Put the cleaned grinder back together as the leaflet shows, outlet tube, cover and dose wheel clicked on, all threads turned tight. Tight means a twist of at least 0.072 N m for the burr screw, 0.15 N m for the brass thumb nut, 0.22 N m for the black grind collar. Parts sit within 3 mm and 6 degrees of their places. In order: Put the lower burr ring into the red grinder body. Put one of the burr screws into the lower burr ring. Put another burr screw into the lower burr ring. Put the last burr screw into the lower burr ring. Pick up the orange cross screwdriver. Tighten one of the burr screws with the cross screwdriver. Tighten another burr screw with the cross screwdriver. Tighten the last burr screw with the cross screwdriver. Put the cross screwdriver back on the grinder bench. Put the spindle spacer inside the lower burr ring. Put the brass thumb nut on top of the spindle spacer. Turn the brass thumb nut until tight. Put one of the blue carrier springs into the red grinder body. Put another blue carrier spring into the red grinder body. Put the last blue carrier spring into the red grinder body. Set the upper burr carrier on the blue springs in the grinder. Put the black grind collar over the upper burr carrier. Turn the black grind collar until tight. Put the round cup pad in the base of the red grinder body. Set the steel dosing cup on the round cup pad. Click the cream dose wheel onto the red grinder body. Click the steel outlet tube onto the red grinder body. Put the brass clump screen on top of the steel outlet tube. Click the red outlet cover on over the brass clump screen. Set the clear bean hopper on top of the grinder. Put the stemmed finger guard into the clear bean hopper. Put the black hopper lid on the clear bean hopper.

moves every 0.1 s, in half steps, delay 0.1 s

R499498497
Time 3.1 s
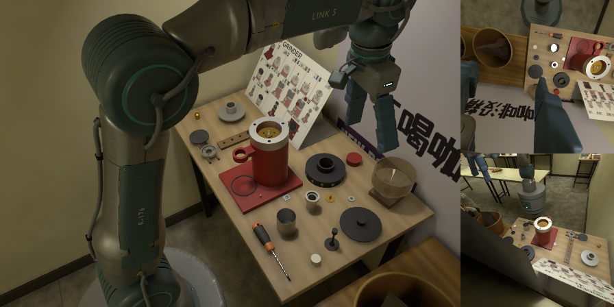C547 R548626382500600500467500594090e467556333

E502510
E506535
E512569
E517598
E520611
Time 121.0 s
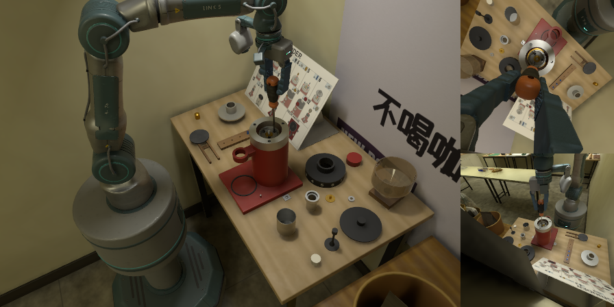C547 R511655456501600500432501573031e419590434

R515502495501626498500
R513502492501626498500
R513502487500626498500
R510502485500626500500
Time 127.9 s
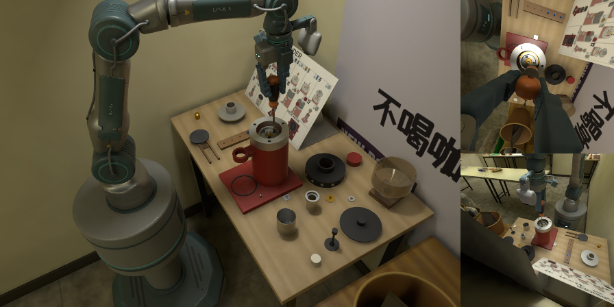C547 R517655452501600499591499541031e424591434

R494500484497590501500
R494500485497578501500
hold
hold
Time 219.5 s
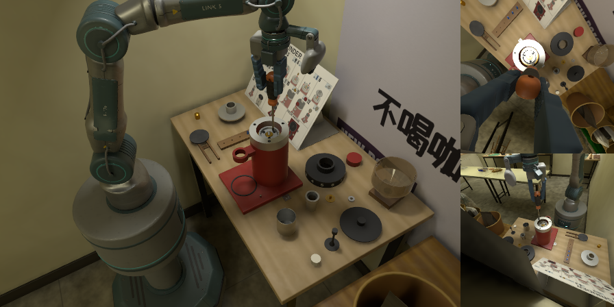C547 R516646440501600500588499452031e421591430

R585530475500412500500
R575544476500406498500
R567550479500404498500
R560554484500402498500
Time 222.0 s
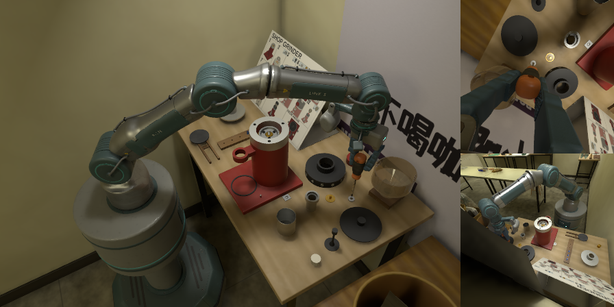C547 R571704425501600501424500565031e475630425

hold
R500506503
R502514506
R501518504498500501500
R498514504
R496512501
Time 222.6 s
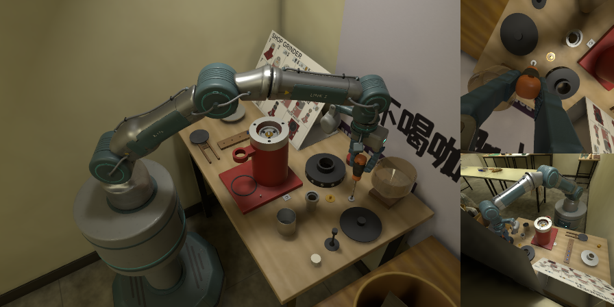C547 R571707425500600501424500565031e476632426

R496510501
hold
hold
hold
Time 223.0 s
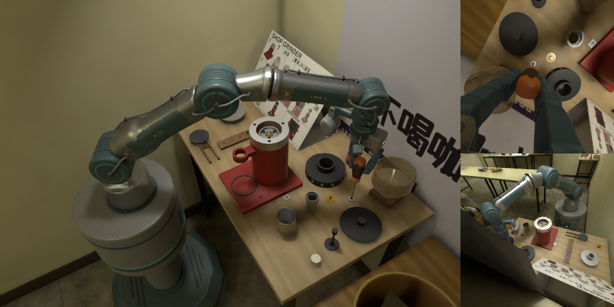C547 R571708425501600501424500565031e476632426

R493498498
R485494492
R469494479
R454494471
R447494466
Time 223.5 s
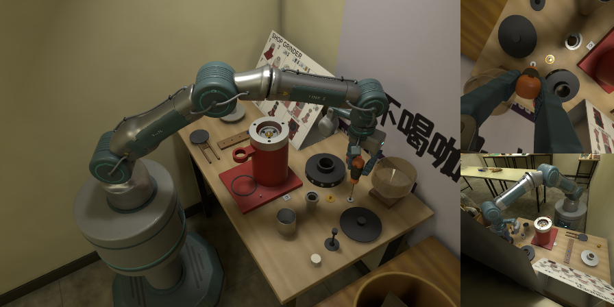C547 R568708423500600501424500565031e472626424

R447494467
R450496467
R450496467
R448496468
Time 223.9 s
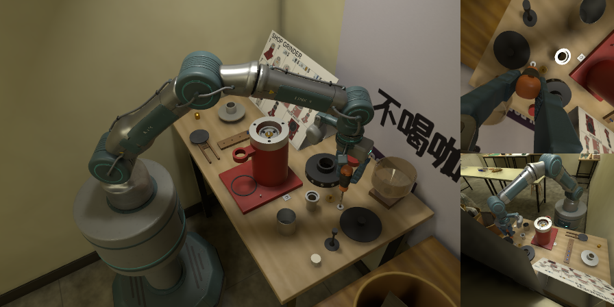C547 R559708416501600501424500565031e467620422

R447496466
R449496465
R449496465
R449496465
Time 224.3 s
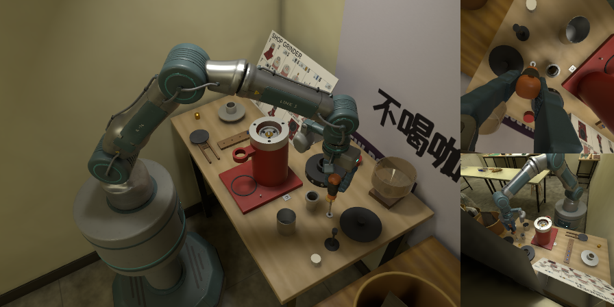C547 R549708410501600501424500565031e459613419

R447496466
R448496468
R450496467
R454496463
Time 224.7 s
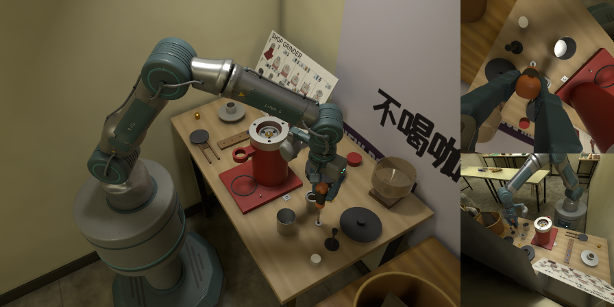C547 R538708402501600501424500565031e451606416

R458496457
R467496452
R471496448
R477496446
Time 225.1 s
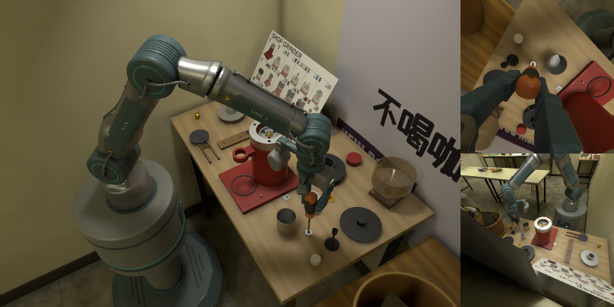C547 R532708394501600501424500565031e447604413

R477496446
R476496444
R476496444
R477496446
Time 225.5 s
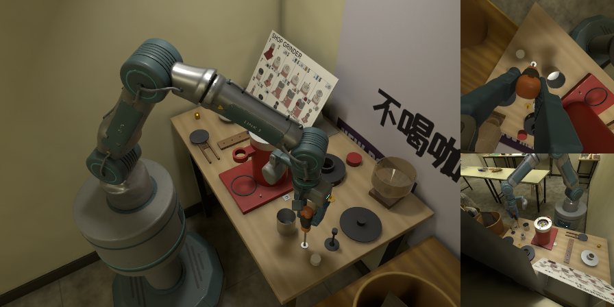C547 R528708383500600501424500565031e445604409

R477498446
R478498445
R483496443
R487496445
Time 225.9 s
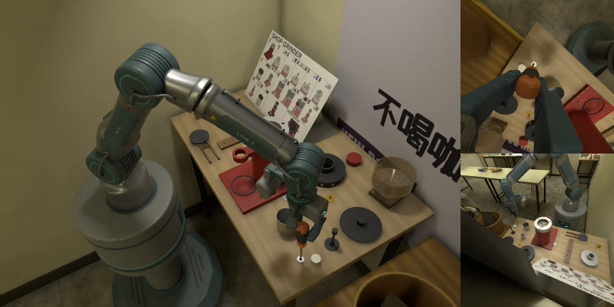C547 R524708371500600501424500565031e444604404

R492496448
R499498453499500498500
R506498461
R509496474
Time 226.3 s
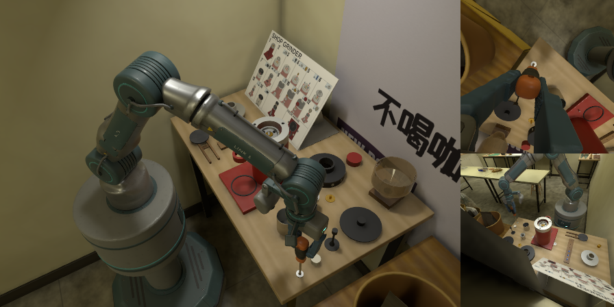C547 R522708361500600501424500565031e444606400

R505496485
hold
hold
hold
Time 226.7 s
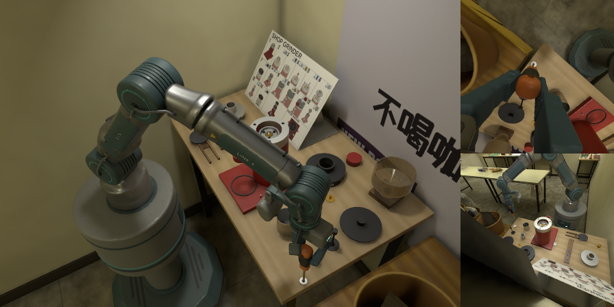C547 R524708357501600501424500565031e446607398

R498496501
hold
hold
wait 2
R499496496
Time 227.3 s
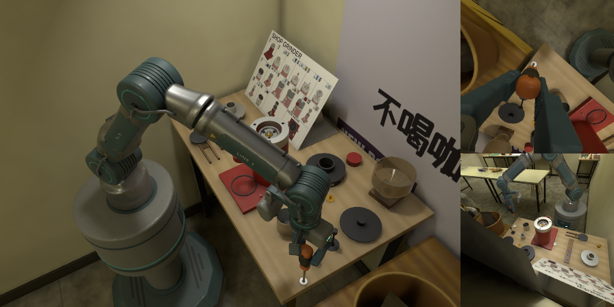C547 R524708357501600501424500565031e446607398

R502496490
R504496489
R503498492
R500498497
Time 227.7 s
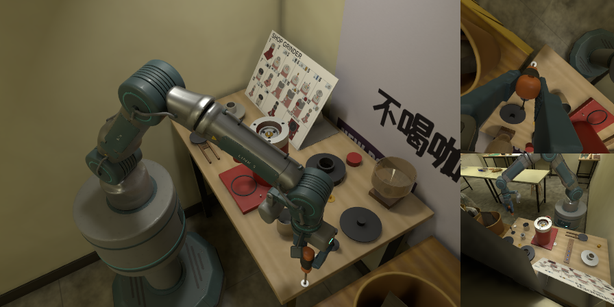C547 R525708355501600501424500565031e446608397

hold
hold
R497484503
R494472505498498501500
R479466516491482505500
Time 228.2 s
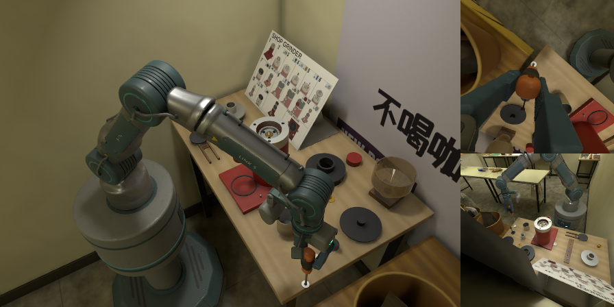C547 R525708355501600501424500565031e446608396

R461474525485462510500
R448488534474440513500
R442502536467424515500
R444512536459416512500
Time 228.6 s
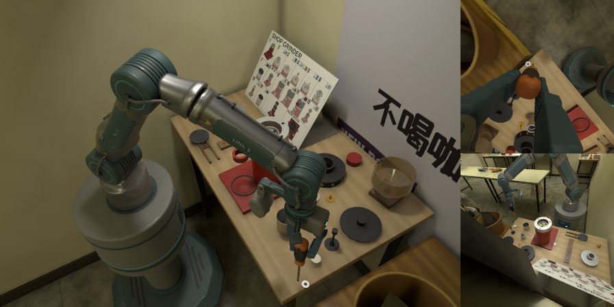C547 R517704359496599487408501539031e439601406

R450514532457414509505
R453516531460418502500
R457518532464424497500
R461520530472440495500
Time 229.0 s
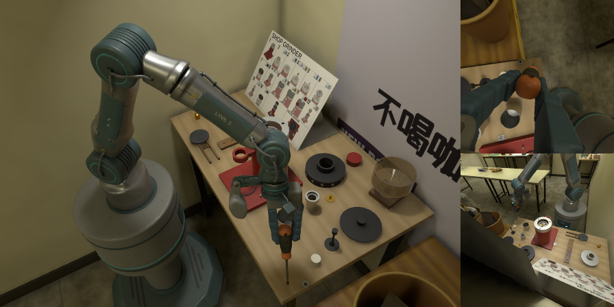C547 R508707366508591460402501482031e427593416

R469518527481456495500
R479510518489474496500
R487504510494488498500
R494500504
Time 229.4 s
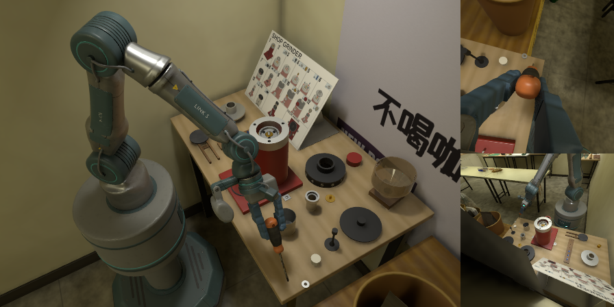C547 R503711370523585453410500456031e421591419

hold
hold
hold
hold
R497506501
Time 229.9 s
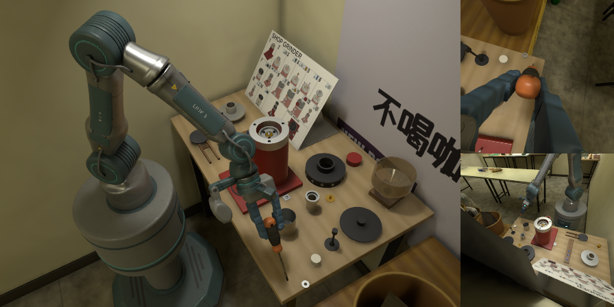C547 R503711370524585453411500455031e421591419

R496516504
R489526517505498503500
R482528531512498504500
R476534544521500508500
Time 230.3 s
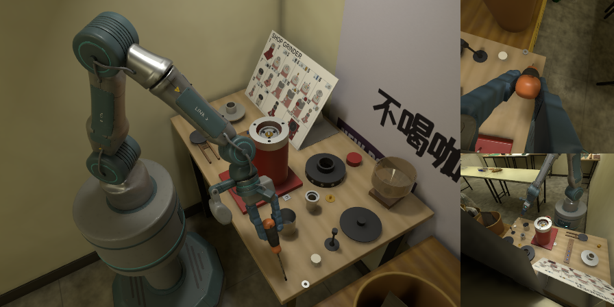C547 R501716373523587455411500454031e423591419

R475542550525500513500
R475550550529500514500
R475554546529500514500
R478558540530500515500
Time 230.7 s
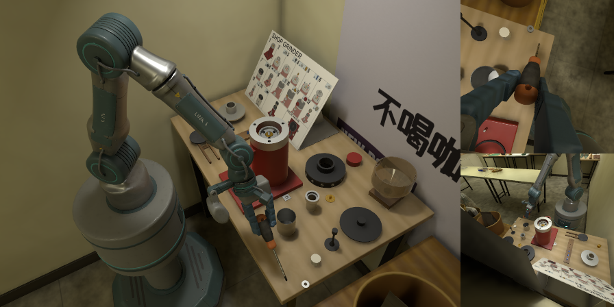C547 R497723381516593468411500455032e425592418

R480560535530500515500
R483564529530500515500
R485562526529500514500
R487560521526500511500
